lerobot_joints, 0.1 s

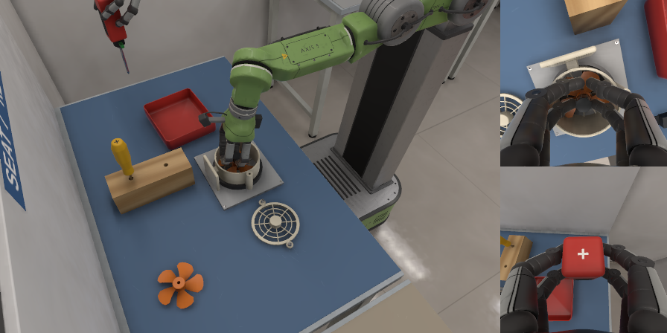R joints 4 8 57 58 35 -94 110, 724 -219 296, 70 6 -71, 8 -100 0, 35, tips 18 -26 146, 18 25 146, -18 25 146, -18 -26 146. L joints -5 -5 79 13 29 -90 104, 590 138 67, 19 -7 -98, -30 -95 1, 1, tips 18 10 143, 18 -7 142, -18 -17 146, -18 18 146. Torso joints 758. Base. Camera 819 655 747, -30 -54 -79, -88 48 1
{"right_j1.pos": 4.3, "right_j2.pos": 8.0, "right_j3.pos": 56.9, "right_j4.pos": 58.5, "right_j5.pos": 34.7, "right_j6.pos": -94.4, "right_j7.pos": 110.5, "right_grip.pos": 28, "right_thumb_x.pos": 18.4, "right_thumb_y.pos": -25.6, "right_thumb_z.pos": 145.7, "right_index_x.pos": 18.4, "right_index_y.pos": 25.4, "right_index_z.pos": 145.6, "right_middle_x.pos": -18.4, "right_middle_y.pos": 25.2, "right_middle_z.pos": 145.6, "right_ring_x.pos": -18.4, "right_ring_y.pos": -25.9, "right_ring_z.pos": 145.8, "left_j1.pos": -5.3, "left_j2.pos": -5.1, "left_j3.pos": 79.5, "left_j4.pos": 12.8, "left_j5.pos": 29.5, "left_j6.pos": -90.0, "left_j7.pos": 104.0, "left_grip.pos": 0, "left_thumb_x.pos": 18.2, "left_thumb_y.pos": 9.9, "left_thumb_z.pos": 143.3, "left_index_x.pos": 18.4, "left_index_y.pos": -6.6, "left_index_z.pos": 141.9, "left_middle_x.pos": -18.4, "left_middle_y.pos": -17.3, "left_middle_z.pos": 146.1, "left_ring_x.pos": -18.4, "left_ring_y.pos": 18.1, "left_ring_z.pos": 146.2, "t1.pos": 758.4, "forward.pos": 0.0, "left.pos": 0.0, "turn_left.pos": 0.0}

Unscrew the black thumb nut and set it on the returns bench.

{"right_j1.pos": 4.2, "right_j2.pos": 7.9, "right_j3.pos": 57.1, "right_j4.pos": 58.6, "right_j5.pos": 34.7, "right_j6.pos": -94.5, "right_j7.pos": 110.6, "right_grip.pos": 16, "right_thumb_x.pos": 18.4, "right_thumb_y.pos": 4.4, "right_thumb_z.pos": 131.7, "right_index_x.pos": 19.4, "right_index_y.pos": -16.6, "right_index_z.pos": 123.6, "right_middle_x.pos": -17.4, "right_middle_y.pos": -15.8, "right_middle_z.pos": 124.5, "right_ring_x.pos": -17.4, "right_ring_y.pos": 15.2, "right_ring_z.pos": 125.8, "left_j1.pos": -7.4, "left_j2.pos": -4.8, "left_j3.pos": 81.4, "left_j4.pos": 9.3, "left_j5.pos": 22.6, "left_j6.pos": -88.7, "left_j7.pos": 135.1, "left_grip.pos": 0, "left_thumb_x.pos": 18.2, "left_thumb_y.pos": 9.8, "left_thumb_z.pos": 143.2, "left_index_x.pos": 18.4, "left_index_y.pos": -6.3, "left_index_z.pos": 141.4, "left_middle_x.pos": -18.4, "left_middle_y.pos": -4.6, "left_middle_z.pos": 141.8, "left_ring_x.pos": -18.4, "left_ring_y.pos": 4.4, "left_ring_z.pos": 141.7, "t1.pos": 758.5, "forward.pos": -0.1, "left.pos": 0.2, "turn_left.pos": 0.0}
